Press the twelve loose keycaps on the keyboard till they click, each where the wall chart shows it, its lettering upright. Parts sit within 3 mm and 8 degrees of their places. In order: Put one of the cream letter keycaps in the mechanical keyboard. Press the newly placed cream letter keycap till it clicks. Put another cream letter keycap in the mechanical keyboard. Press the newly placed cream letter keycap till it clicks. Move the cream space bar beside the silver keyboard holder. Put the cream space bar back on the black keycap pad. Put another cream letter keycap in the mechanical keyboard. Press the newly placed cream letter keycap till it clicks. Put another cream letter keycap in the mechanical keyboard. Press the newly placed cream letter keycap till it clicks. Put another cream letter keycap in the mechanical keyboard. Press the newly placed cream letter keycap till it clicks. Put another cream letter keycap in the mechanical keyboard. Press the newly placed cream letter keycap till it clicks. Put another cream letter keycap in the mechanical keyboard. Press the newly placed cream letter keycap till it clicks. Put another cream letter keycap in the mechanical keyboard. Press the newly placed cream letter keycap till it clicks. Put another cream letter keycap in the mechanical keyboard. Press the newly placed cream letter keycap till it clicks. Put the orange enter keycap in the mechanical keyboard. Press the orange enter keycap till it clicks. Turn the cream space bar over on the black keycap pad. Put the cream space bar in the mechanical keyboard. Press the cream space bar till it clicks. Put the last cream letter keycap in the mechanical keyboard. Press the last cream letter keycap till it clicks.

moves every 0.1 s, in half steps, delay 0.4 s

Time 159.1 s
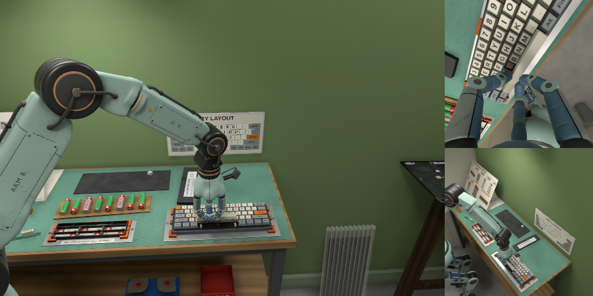C530 R492660434500600500505500400010t500479647i507505647m493505647e429549397

hold
hold
R501502502
hold
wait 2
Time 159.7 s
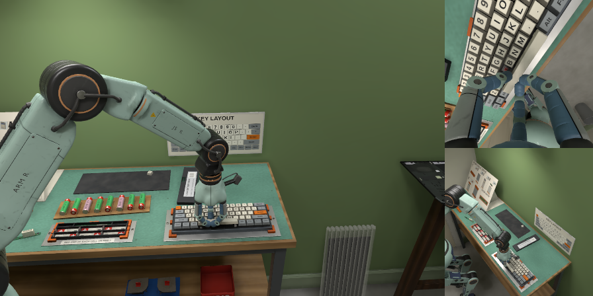C530 R492662433500600500505500400010t500479647i507505647m493505647e431550397

hold
R500502500500498500500
R500504500
R498504501
R498504501
R500504500
